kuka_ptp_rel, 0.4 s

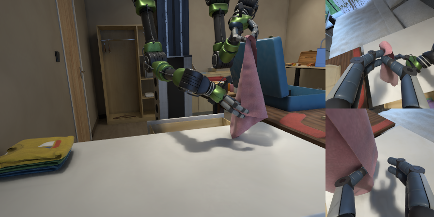R joints -6 11 74 65 -88 19, 594 11 939, 53 63 -56, 76 -65 0, 36, tips 0 -27 145, 12 26 147, -12 26 147. L joints -10 7 133 38 -104 70, 554 65 1204, 78 -16 -61, -42 -85 -31, 0, tips 0 11 144, 12 1 146, -12 0 145. Torso joints 748. Base. Camera 1226 -517 1149, -92 30 -24, 32 95 -4

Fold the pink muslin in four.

R: GRIP(29.9)
R: SET_thumb({thumb_x 0.0, thumb_y 3.2, thumb_z 0.1})
R: SET_index({index_x 0.0, index_y -4.1, index_z 0.0})
R: SET_middle({middle_x 0.0, middle_y -4.6, middle_z 0.1})
L: GRIP(0.5)
